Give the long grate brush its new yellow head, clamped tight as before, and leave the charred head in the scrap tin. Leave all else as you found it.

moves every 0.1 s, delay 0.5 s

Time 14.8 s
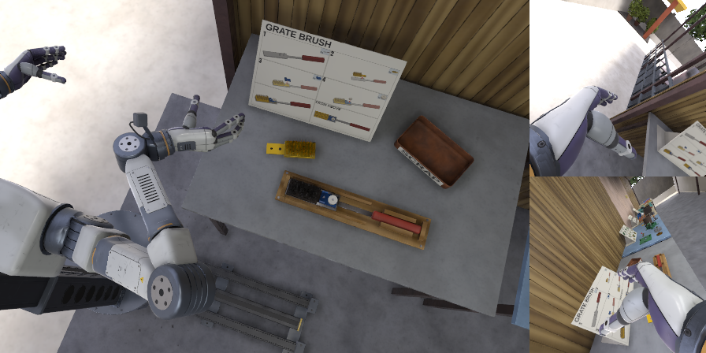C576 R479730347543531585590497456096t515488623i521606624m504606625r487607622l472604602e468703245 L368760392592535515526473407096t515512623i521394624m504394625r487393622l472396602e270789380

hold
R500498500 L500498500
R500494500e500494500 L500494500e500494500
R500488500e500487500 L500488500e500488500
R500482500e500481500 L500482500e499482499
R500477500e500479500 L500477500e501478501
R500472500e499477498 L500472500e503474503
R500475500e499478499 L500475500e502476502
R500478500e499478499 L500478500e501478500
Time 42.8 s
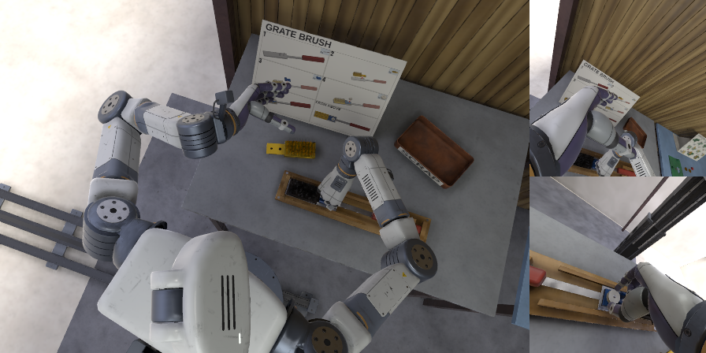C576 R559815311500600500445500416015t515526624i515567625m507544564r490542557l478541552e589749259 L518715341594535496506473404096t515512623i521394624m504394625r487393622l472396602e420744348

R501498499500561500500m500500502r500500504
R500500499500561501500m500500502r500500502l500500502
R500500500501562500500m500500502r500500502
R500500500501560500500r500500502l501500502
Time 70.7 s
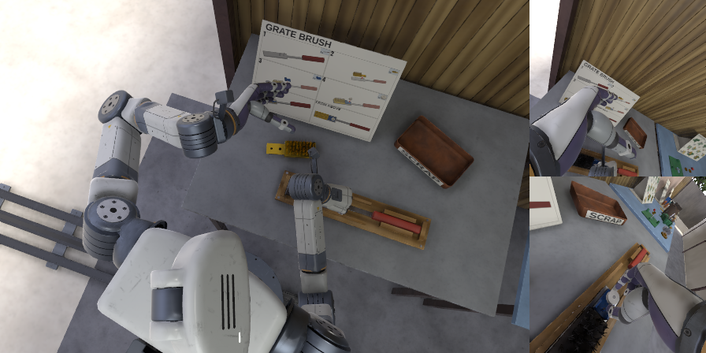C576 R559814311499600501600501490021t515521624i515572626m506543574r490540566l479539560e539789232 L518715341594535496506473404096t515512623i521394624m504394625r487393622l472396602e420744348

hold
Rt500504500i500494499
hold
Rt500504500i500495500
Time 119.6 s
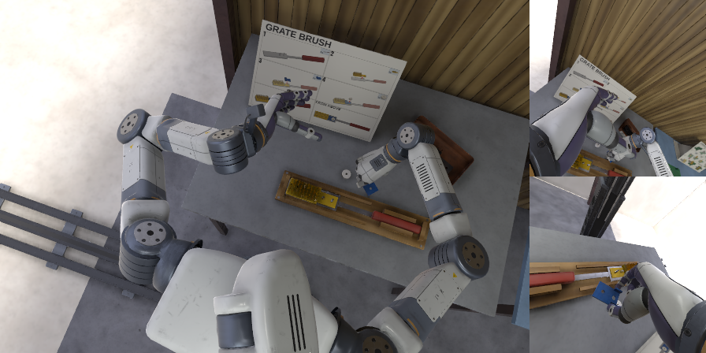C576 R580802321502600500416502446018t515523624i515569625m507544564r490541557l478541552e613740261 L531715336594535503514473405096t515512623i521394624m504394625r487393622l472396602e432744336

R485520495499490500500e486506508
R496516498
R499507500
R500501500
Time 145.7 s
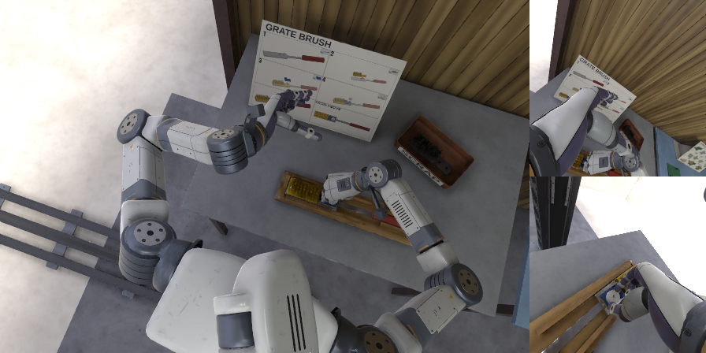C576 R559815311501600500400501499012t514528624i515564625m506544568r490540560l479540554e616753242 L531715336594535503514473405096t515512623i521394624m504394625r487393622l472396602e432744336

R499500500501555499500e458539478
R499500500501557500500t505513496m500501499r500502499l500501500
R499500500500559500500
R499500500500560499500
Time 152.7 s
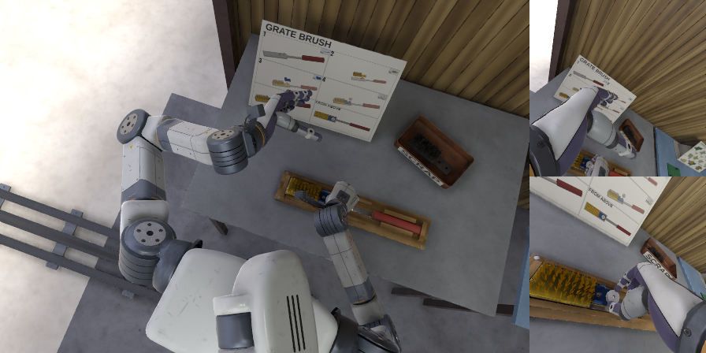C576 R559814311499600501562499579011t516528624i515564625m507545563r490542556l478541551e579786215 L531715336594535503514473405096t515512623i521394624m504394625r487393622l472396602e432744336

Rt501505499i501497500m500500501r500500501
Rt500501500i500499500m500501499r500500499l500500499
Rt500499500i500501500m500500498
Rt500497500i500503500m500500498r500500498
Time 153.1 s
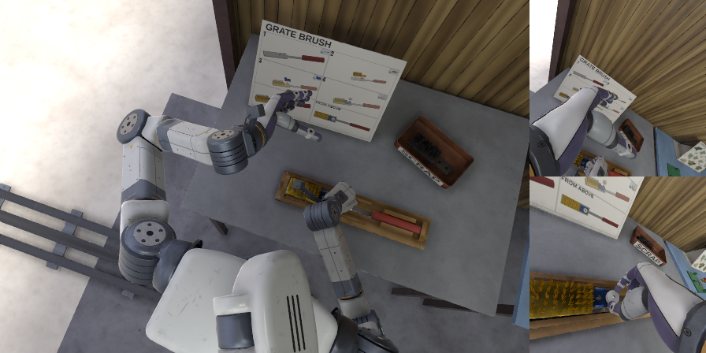C576 R559814311500600501573499568011t515529624i515564625m507545564r490542557l478541552e570788218 L531715336594535503514473405096t515512623i521394624m504394625r487393622l472396602e432744336

R499501500499496500500t500494500i500506500m499500500r500500499e507499501
R499497500499485500500t500494500i500507500m500500505r500500502l501499502e520495497
R500494501500471500500t500496500i500504500m500499507l501498503
R501494500500456500500t500499500m500499507r500499506l500499505
R500496499500446500500m500500505
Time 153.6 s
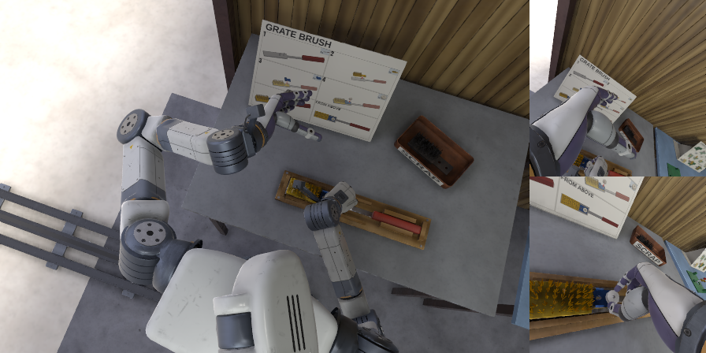C576 R559814311500600501574499568013t515527624i515565625m507544565r490542558l478541553e570788218 L531715336594535503514473405096t515512623i521394624m504394625r487393622l472396602e432744336

R500497500500442501500t500501500r500499505l500500503
R500499500500442501500r500500502
R500499500500443501500r500500502l501500501
R500499500500443501500m500500501l501500501
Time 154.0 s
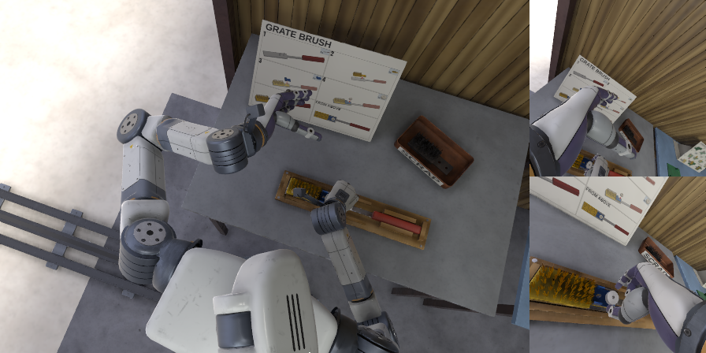C576 R559813311501600500552500585022t515521624i515572625m506543570r490542560l479539555e577786217 L531715337594535503514473405096t515512623i521394624m504394625r487393622l472396602e432744336

R500499501500445502500e536461531
R500499501500447502500e530459540
R502499501500447501500
R502499501499445500500
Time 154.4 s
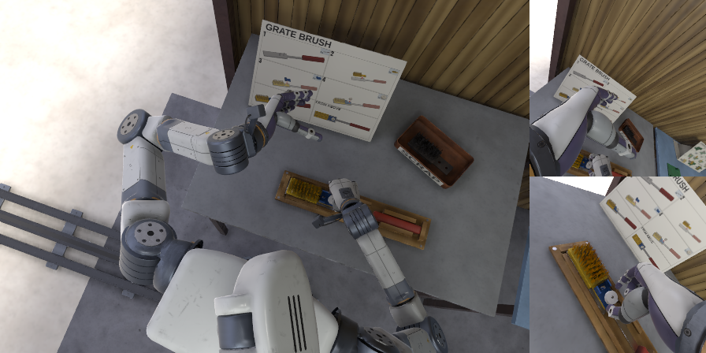C576 R559813311501600500474501597021t515522624i515572625m506544574r490541565l478539559e602774215 L531715336594535503514473405096t515512623i521394624m504394625r487393622l472396602e432744336

R499500500499443501500
R498499500499441501500
R499499500499440501500
R499499501499441500500e477489551
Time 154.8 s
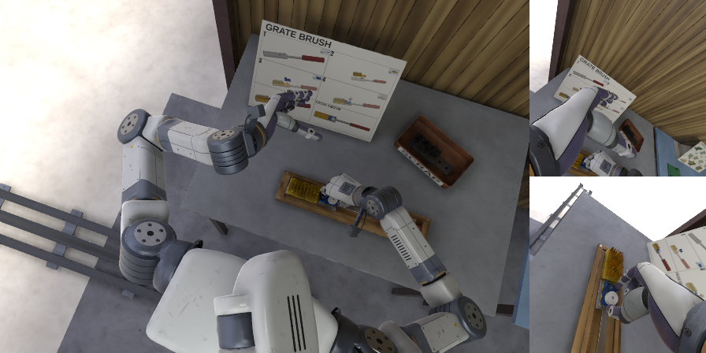C576 R559812311501600500415501552021t515522624i515572625m506543574r490541566l479539559e617758227 L531715336594535503514473405096t515512623i521394624m504394625r487393622l472396602e432744336

R499500500499441500500
R499500500499442500500
R499501500499449499500
R500503501500460499500e483488526
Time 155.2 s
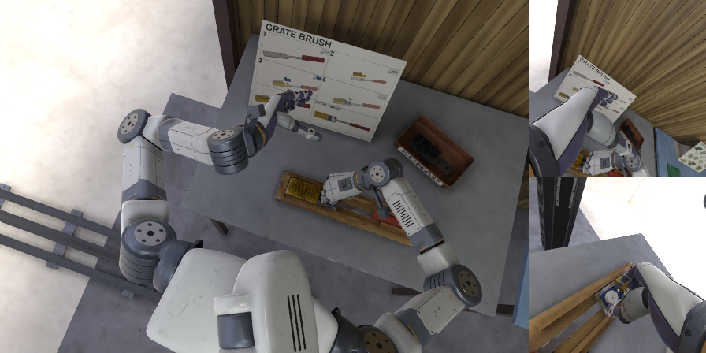C576 R559812311500600501403501475021t515522624i515572625m506543574r490541566l479539560e615753244 L531715336594535503514473405096t515512623i521394624m504394625r487393622l472396602e432744336

R500505500500476499500e491487518
R501506500499490500500e496490511
R500504500499498500500
hold
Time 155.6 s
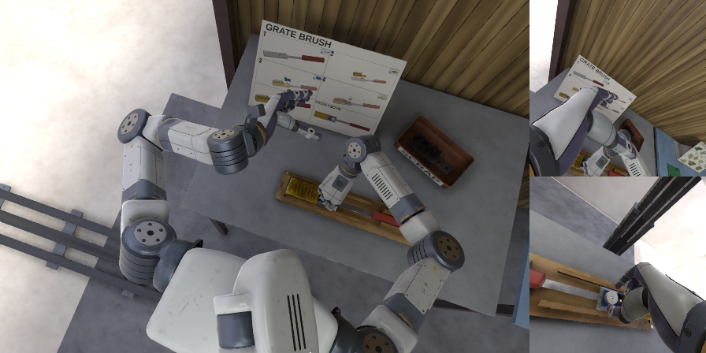C576 R559813311499600500452500413021t515522624i515572625m506543574r490541566l479539560e605749263 L531715337594535503514473405096t515512623i521394624m504394625r487393622l472396602e432744336

hold
hold
Rt500505500i500496500
hold
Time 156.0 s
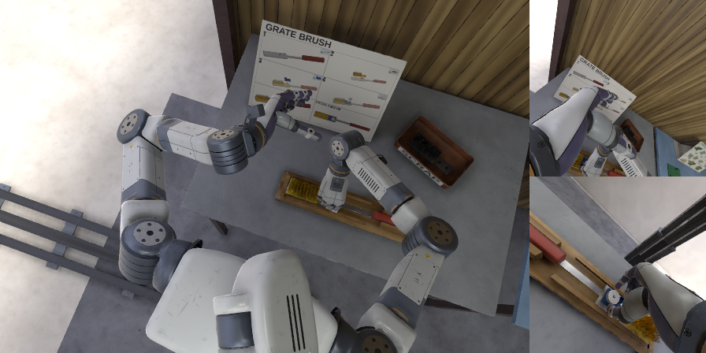C576 R559815311500600500479500402021t515522624i515572625m506543574r490541566l479539560e601745270 L531715336594535503514473405096t515512623i521394624m504394625r487393622l472396602e432744336

Rt500505500
R500501500500502500500t500504500i500496500
R500500500500513500500t500499500
R500500500500526500500t500501500i499500500
R501501500501541500500t500507499i500495499m500500499r500500499l500500499
R501501500501551500500t501513497i501490497m500500497r500500497l500500497e525508467
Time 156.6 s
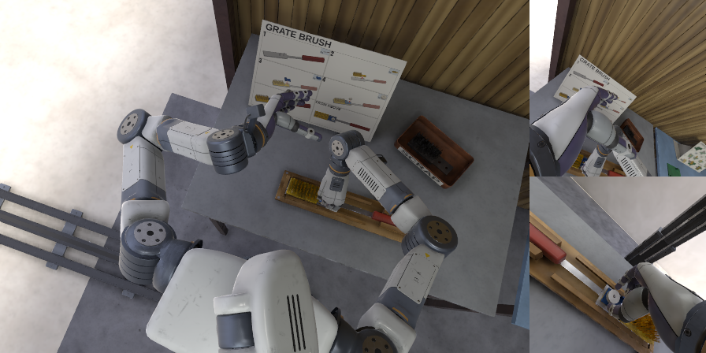C576 R559815311500600500479500402016t515525624i516569625m507543574r490541566l479539560e600745271 L531715336594535503514473405096t515512623i521394624m504394625r487393622l472396602e432744336

R501500499500557500500t501515496i502487497
R501500499500558501500t503514496i502487497m500500497r500500497l501501497
R500500499500559501500m500500497r500500497
R500500499501559500500m500500497l501501498e523503450
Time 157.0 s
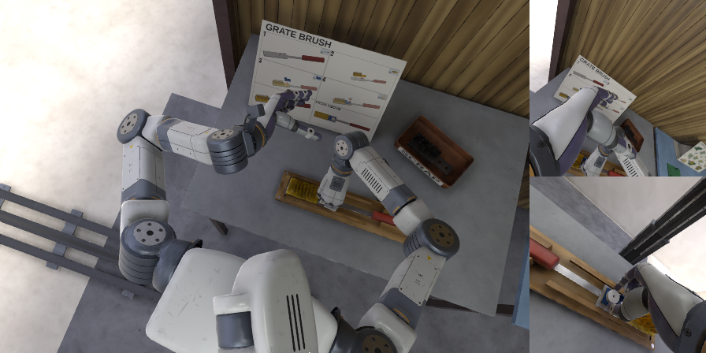C576 R559815311500600500462500408015t515526625i515568625m507543574r490541566l479539560e602746268 L531715336594535503514473405096t515512623i521394624m504394625r487393622l472396602e432744336

R500500499501557500500m500500497r500500497l500500498
R500500499501556501500e512505455
R499501499501555501500t504513496m500500497r500501497l500500498e498523452
R498500500501555501500e479542450
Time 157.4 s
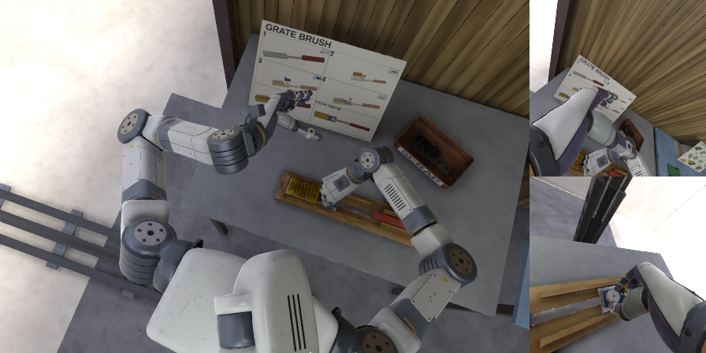C576 R559815311501600500409501459010t513530624i516566625m507544571r490540563l479539556e612750253 L531715336594535503514473405096t515512623i521394624m504394625r487393622l472396602e432744336

R499500500501556500500i501488496m500500497r500501498l500501498e464550454
R499501500501557499500
R499501500501557499500t505514496m500501498r500501498l500501499
R499500500501558499500
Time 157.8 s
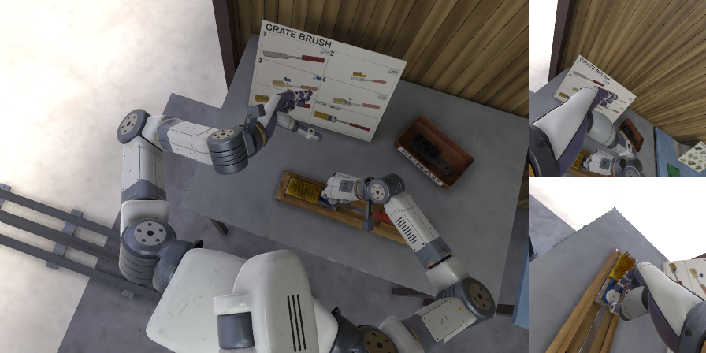C576 R559815311501600499408501538010t514530624i516566625m507544568r490540560l479540554e620751234 L531715336594535503514473405096t515512623i521394624m504394625r487393622l472396602e432744336

R499500501500559500500
R499500501500559499500
R499500501500552499500t503512497i501491498r499501500
R499500501500542498500t503510498i501494499m500500501
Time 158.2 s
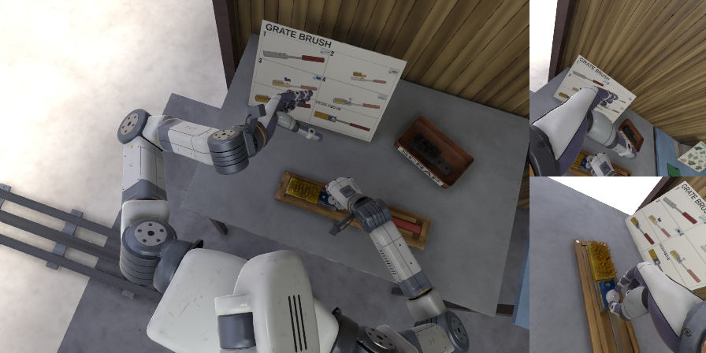C576 R559815311500600500470500595010t514529624i515565625m507544564r490542557l478541552e604772215 L531715336594535503514473405096t515512623i521394624m504394625r487393622l472396602e432744336

R499500501500526499500t503507499i501496499m500500502r500500501l500500501
Rm500500503r500499502l501499502
Rr500499503l501499503
Rm500499502
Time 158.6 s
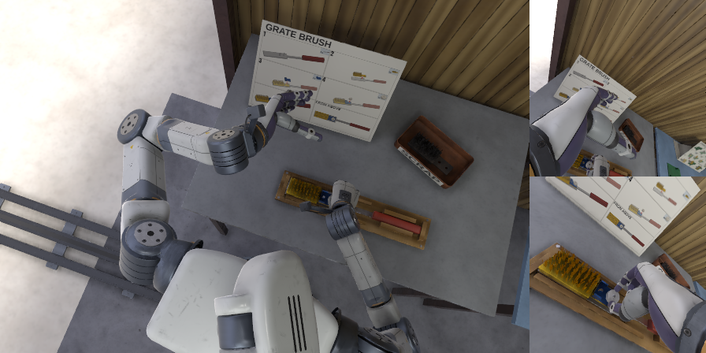C576 R559815311499600500540501592011t515529624i515565625m507545563r490542556l478541551e585784214 L531715336594535503514473405096t515512623i521394624m504394625r487393622l472396602e432744336

Ri500495499m500499502r500500502
Rt502505499i500497499m500500501
Rt500501500i500499500m500501499r500500499l500500499
Rt500498500i500501500
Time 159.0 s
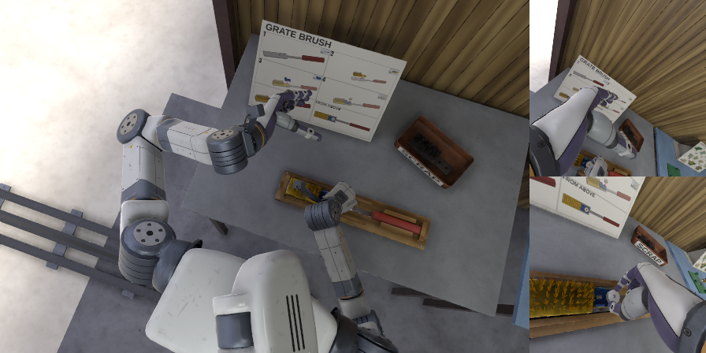C576 R559815311499600501573500568011t515529624i515566625m507545565r490542557l478541552e570788218 L531715336594535503514473405096t515512623i521394624m504394625r487393622l472396602e432744336

Rt500496500i500504500
R500500501500497500500t501496500i501505500
R500496500500486500500i500503500
R500494500500471499500t501496500m500499503r500500502l500500502
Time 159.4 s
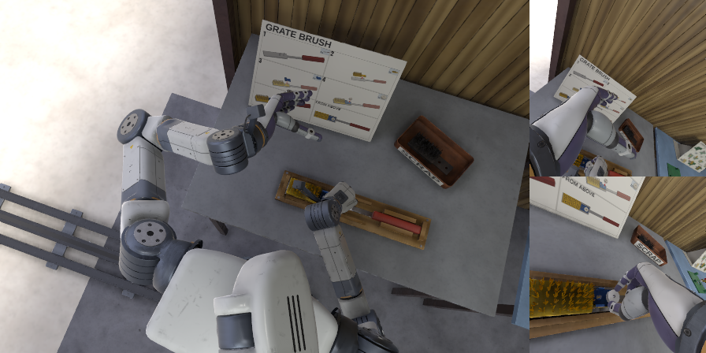C576 R559815311500600500573500568011t515529624i515566625m507544567r490542560l479540554e570788218 L531715336594535503514473405096t515512623i521394624m504394625r487393622l472396602e432744336

R501494500500456499500t500497500i499500500m500499505r500500503l500499504e554482488
R501496499500447500500t500498500i500501501m499500506r500500504e565472490
R501498499500442501500m499500505l501499504
R500499500500441501500m500500502r500500502l501500502
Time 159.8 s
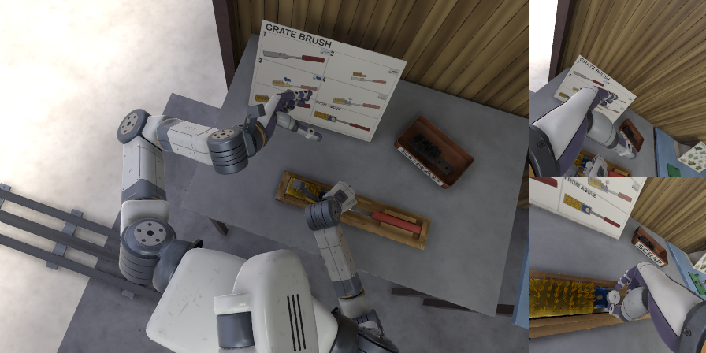C576 R559815311500600500571500571018t515525625i516570625m507545566r490542559l478540553e570788218 L531715337594535503514473405096t515512623i521394624m504394625r487393622l472396602e432744336

R501499500500443501500m500500502r500500502l501500502
R501499500500444501500l500500501
R500499500500444501500r500499501e535462531
R500499501500444501500r500499501e528460541
